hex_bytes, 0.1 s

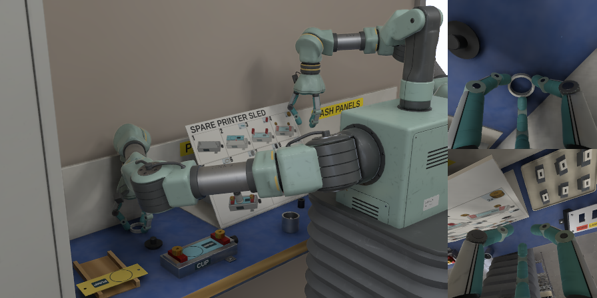R 256 451 1601, 0 100 0, 99 0 -16, 35, tips 0 -25 146, 22 12 147, -22 13 147. L -238 657 1310, 0 100 0, -98 0 -20, 42, tips 0 27 146, 26 -15 146, -26 -15 146. Base. Camera 672, 0 32 95, 100 1 0

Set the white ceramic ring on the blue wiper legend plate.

8037FC802800800800C1B8008008008008008008008008008A379B7877F77E9855CF3800800800800800800800800800800800800
